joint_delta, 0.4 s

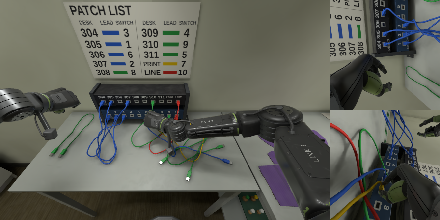R joints 83 22 -109 101 -2 -38 30, 560 62 884, 86 2 -51, 3 100 9, 2, tips 14 33 124, 16 56 126, 7 45 63, -10 43 56, -22 42 51. L joints 122 84 -118 122 52 -53 -3, 496 407 1011, 44 55 -71, -78 63 0, 16, tips 15 -25 124, 15 -68 125, 6 -44 74, -10 -40 66, -22 -39 59. Torso joints 373. Base. Head 0 42. Camera 105 2 1350, 75 0 -66, 0 -100 0

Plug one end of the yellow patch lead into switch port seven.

R500498501495502503500498t502517495i503484494m500500501r500500500l501499500 L500499500500500500500499t500500500i499500500m500500500r500500500l500500500 B500500500
